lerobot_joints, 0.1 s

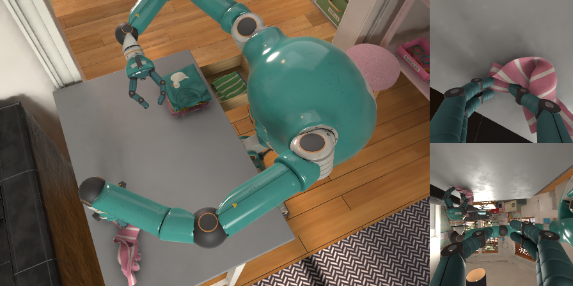R joints 101 93 -66 113 -15 51 9, 463 -110 897, -11 93 -35, -99 -11 0, 28, tips 0 -23 146, 12 22 146, -12 22 147. L joints 115 48 -73 64 89 -87 -10, 663 158 717, 1 -2 -100, -63 78 -2, 24, tips 0 21 145, 12 -20 146, -12 -20 146. Torso joints 271. Base. Camera 480 542 1740, -16 -47 -87, -95 30 2
{"right_j1.pos": 100.7, "right_j2.pos": 92.9, "right_j3.pos": -66.1, "right_j4.pos": 112.9, "right_j5.pos": -15.2, "right_j6.pos": 51.5, "right_j7.pos": 8.6, "right_grip.pos": 22, "right_thumb_x.pos": 0.0, "right_thumb_y.pos": -23.2, "right_thumb_z.pos": 145.5, "right_index_x.pos": 11.5, "right_index_y.pos": 21.7, "right_index_z.pos": 146.3, "right_middle_x.pos": -11.5, "right_middle_y.pos": 22.2, "right_middle_z.pos": 146.8, "left_j1.pos": 114.8, "left_j2.pos": 48.5, "left_j3.pos": -73.4, "left_j4.pos": 63.7, "left_j5.pos": 89.2, "left_j6.pos": -87.3, "left_j7.pos": -10.2, "left_grip.pos": 19, "left_thumb_x.pos": 0.0, "left_thumb_y.pos": 21.0, "left_thumb_z.pos": 145.3, "left_index_x.pos": 11.5, "left_index_y.pos": -20.0, "left_index_z.pos": 146.3, "left_middle_x.pos": -11.5, "left_middle_y.pos": -20.1, "left_middle_z.pos": 146.4, "t1.pos": 270.8, "forward.pos": 0.0, "left.pos": 0.0, "turn_left.pos": 0.0}

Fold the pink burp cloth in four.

{"right_j1.pos": 100.7, "right_j2.pos": 92.8, "right_j3.pos": -66.1, "right_j4.pos": 112.8, "right_j5.pos": -15.2, "right_j6.pos": 51.5, "right_j7.pos": 8.6, "right_grip.pos": 22, "right_thumb_x.pos": 0.0, "right_thumb_y.pos": -23.3, "right_thumb_z.pos": 145.5, "right_index_x.pos": 11.5, "right_index_y.pos": 21.8, "right_index_z.pos": 146.3, "right_middle_x.pos": -11.5, "right_middle_y.pos": 22.3, "right_middle_z.pos": 146.7, "left_j1.pos": 114.5, "left_j2.pos": 48.4, "left_j3.pos": -73.4, "left_j4.pos": 63.9, "left_j5.pos": 89.1, "left_j6.pos": -87.0, "left_j7.pos": -10.0, "left_grip.pos": 19, "left_thumb_x.pos": 0.0, "left_thumb_y.pos": 20.7, "left_thumb_z.pos": 145.4, "left_index_x.pos": 11.5, "left_index_y.pos": -20.4, "left_index_z.pos": 146.3, "left_middle_x.pos": -11.5, "left_middle_y.pos": -20.3, "left_middle_z.pos": 146.5, "t1.pos": 270.7, "forward.pos": -0.1, "left.pos": -0.1, "turn_left.pos": 0.0}
